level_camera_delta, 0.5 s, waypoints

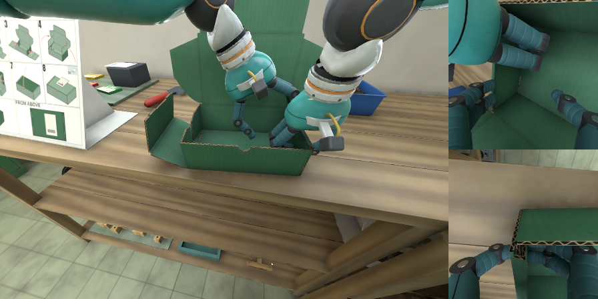R 152 220 245, 7 98 20, -100 6 7, 6, tips 0 -11 129, 12 11 130, -12 11 130. L 105 175 300, 54 84 7, -84 54 -6, 81, tips 0 51 145, 12 -47 147, -12 -47 147. Base. Head 4 40. Camera 239, 0 65 76, 100 0 0

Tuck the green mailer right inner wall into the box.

R499493502500500507515t500492501i500509500m500509500 L501491498499500506487t500500500i500532497m500494500 B500500500 E500499
